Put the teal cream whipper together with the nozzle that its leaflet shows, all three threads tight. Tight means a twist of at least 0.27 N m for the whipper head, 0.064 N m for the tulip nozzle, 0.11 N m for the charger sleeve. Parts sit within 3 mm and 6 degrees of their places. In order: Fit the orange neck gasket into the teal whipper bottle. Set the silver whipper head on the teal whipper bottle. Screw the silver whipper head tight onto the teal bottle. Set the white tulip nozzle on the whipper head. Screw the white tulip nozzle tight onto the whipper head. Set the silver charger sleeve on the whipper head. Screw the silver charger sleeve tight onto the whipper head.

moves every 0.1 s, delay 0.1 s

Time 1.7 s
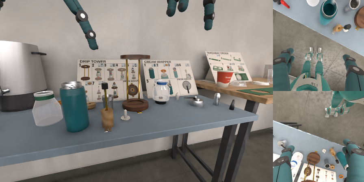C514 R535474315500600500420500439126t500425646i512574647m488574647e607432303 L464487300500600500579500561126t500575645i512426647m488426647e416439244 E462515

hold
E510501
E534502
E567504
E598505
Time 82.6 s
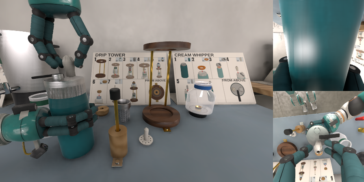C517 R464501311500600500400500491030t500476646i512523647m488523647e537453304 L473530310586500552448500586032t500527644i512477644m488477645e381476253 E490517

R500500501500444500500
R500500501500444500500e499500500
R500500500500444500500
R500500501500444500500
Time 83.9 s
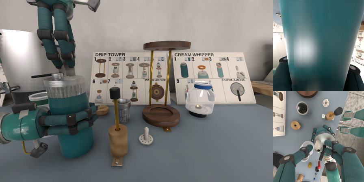C517 R464501311499600499529500404029t500477646i512523647m488523647e537455304 L473530310586500552448500586032t500527644i512477644m488477645e380475253 E490517

Rt500502500i500498500m500497500
R500500500500501500500t500503499i500498499m500498499
R500500500500502500500t500509497i500493498m500493498
R500500500500505500500t500514495i500489497m500490497
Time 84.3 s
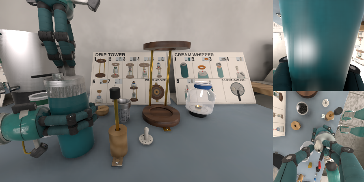C517 R464501311499600499528500404019t500481646i512518646m488517646e537455304 L473530310586500552448500586032t500527644i512477644m488477645e380475253 E490517

R501500499500523500500t500516493i500488496m500489496
R501500499500544500500t500515494m500491497
R501500499500552500500
R500500499500554500500e501497500
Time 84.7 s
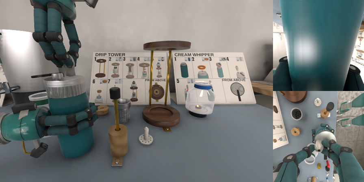C517 R464501311499600500493500400014t500483645i512516646m488513645e537455304 L473530310586500552448500586032t500527644i512477644m488477645e380475253 E490517

R500500499500554500500
R500500499500554500500
R500500499500554500500e501495499
R500500499500554500500
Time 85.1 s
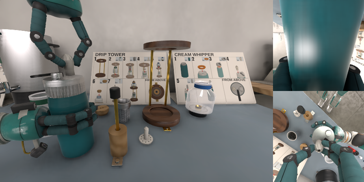C517 R464501311499600500422500438014t500483645i512516646m488513645e537454304 L473530310586499552448499586032t500527644i512477644m488477645e380475253 E490517

R500500498500554500500
R500500498500554500500
R499500498500554500500e500495499
R499500499500554500500
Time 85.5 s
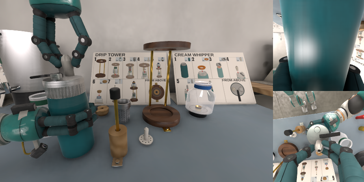C517 R464501311500600500401500515014t500483645i512516646m488513646e537453304 L473530310586499552448499586032t500527644i512477644m488477645e380476253 E490517

R499500499500554500500
R498500499500554501500
R498500499500554501500e500494499
R498500499500554500500
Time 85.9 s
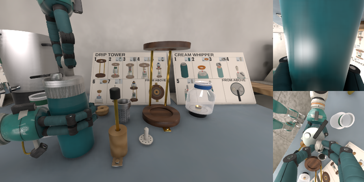C517 R464501311500600500444500583014t500484645i512516646m488513646e537452303 L473530310586499552448499586032t500527644i512477644m488477645e380476253 E490517

R498500500500554500500
R499500500500551501500
R499500500500539500500
R499500500500526500500e499496499
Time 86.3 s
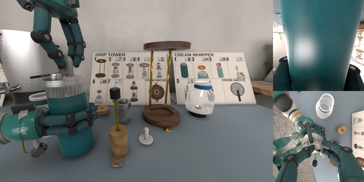C517 R464502311500600500521501598014t500484645i512516646m488513646e537450303 L473530310586499552448500586032t500527644i512477644m488477645e380475253 E490517

R499500500500519500500
R499500500500518500500
R499500500500518500500
R499500500500518500500
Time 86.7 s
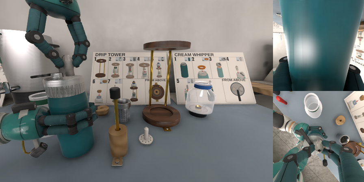C517 R463501311500600499554501584014t500484645i512516646m488513646e537448303 L473530310586500552448500586032t500527644i512477644m488477645e380475253 E490517

R499500500500518500500
R499500500500518500500
R500500501500518500500
R500500501500518501500e501494499
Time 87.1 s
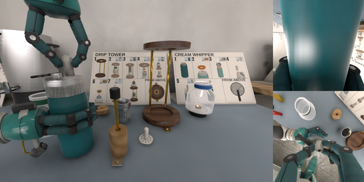C517 R463501311500600499575500566014t500484645i512516646m488514646e537448303 L473530310586500551449500586032t500527644i512477644m488477645e380475253 E490517

R500500500501518501500
R500499500501517500500
R500500501500513500500
R499500501500508500500
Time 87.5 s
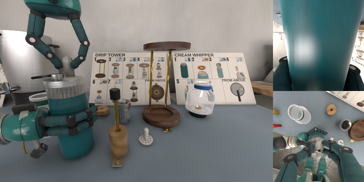C517 R463502311500600500590500544014t500484645i512516646m488514646e537447302 L473530310586499551449500586032t500527644i512477644m488477645e381476253 E490517

R500500500500506500500
R500500500500506500500
R500500500500499500500 L500500500500500500500
R499500500500496500500
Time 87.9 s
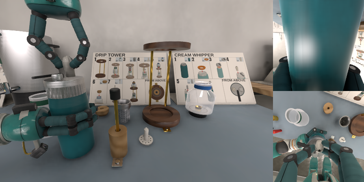C517 R463502311500600500594500534014t500484645i512516646m488514646e537446302 L473530310586500551449500586032t500527644i512477644m488477645e381476253 E490517

hold
R500500500
hold
Rt500509497i500492498m500493498
Rt500502499i500498499m500498499
Rt500499500i500501500m500501500
Rt500498500i500502500m500502500
Rt500497500i500503500m500503500
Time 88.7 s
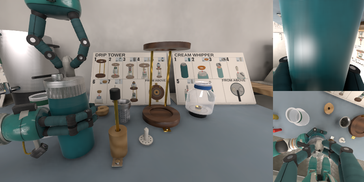C517 R463502311500600500593500538017t500483645i512518646m488516646e537447302 L473530310586500551449500586032t500527644i512477644m488477645e381476253 E490517

Rt500495500i500505500m500506500
Rt500492500i500508500m500510500
Ri500506500
Ri500503500m500505500
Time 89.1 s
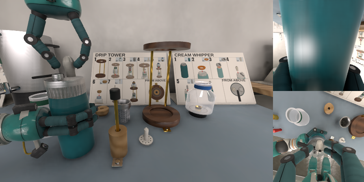C517 R463502311500600500593500537030t500476645i512524647m488523646e537447302 L473530310586500551449500586032t500527644i512477644m488477645e381476253 E490517

Rm500501500
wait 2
E496500
Li500506500 E477500
E448500
E421500
